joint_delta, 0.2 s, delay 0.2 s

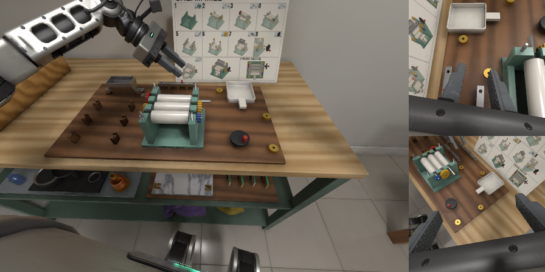R joints 90 56 -39 108 -72 89 -18, 420 -173 1146, 40 64 -66, 91 -31 26, 110. L joints 80 53 -69 79 -64 71 -67, 551 206 931, 21 -68 -70, -98 -9 -20, 34. Torso joints 297. Base. Head 14 50. Camera 115 19 1166, 62 16 -77, 24 -97 0

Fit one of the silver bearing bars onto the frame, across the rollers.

L519380474189496610427500 B500500500
